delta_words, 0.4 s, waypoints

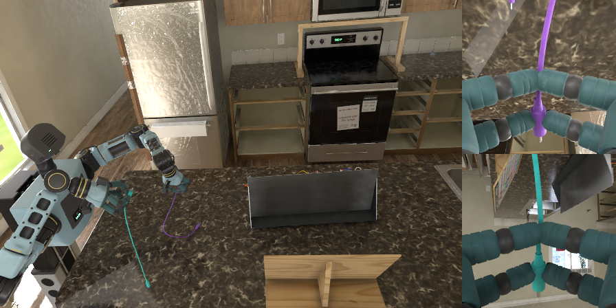R -370 662 796, 79 58 19, -23 0 97, 0, tips 19 -4 108, 19 6 108, -19 9 107, -19 -10 107. L -312 925 1171, 11 95 29, -96 3 29, 0, tips 19 4 107, 19 -6 107, -19 -10 106, -19 10 106. Base. Camera 1146, -5 54 84, 100 8 0

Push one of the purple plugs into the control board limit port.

R right 0 tipaway 0 open 1t500512489i500481480m500482484r500518484 L left 21 up 112 away 74 tipaway 14 cw 28 tipright 7t500488489i500517484m500516486r500484486 B500500500
